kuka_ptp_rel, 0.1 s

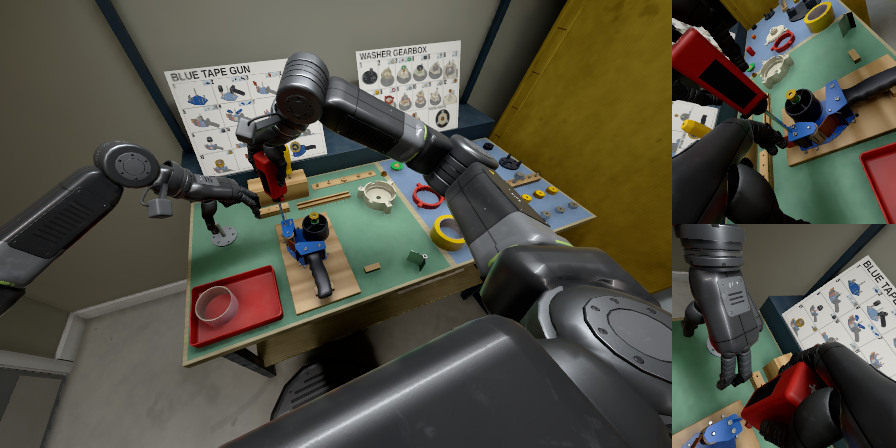R joints 77 30 -59 103 62 -85 33, 498 -53 244, -1 1 -100, 85 53 -1, 35, tips 19 20 124, 25 71 125, 3 69 125, -10 43 56, -22 42 51. L joints 73 34 -68 93 91 -68 -26, 480 59 156, 0 0 -100, -20 98 0, 84, tips 15 3 124, 23 -96 125, 6 -97 125, -10 -40 66, -22 -39 59. Torso joints 352. Base. Head -22 51. Camera 68 -29 578, 58 -24 -78, -38 -93 0

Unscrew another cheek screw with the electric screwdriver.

R: PTP_REL {A1 -0.43, A2 0.03, A3 -0.03, A4 -0.15, A5 0.14, A6 0.22, A7 -0.05}
R: GRIP(19.9)
L: GRIP(84.0)
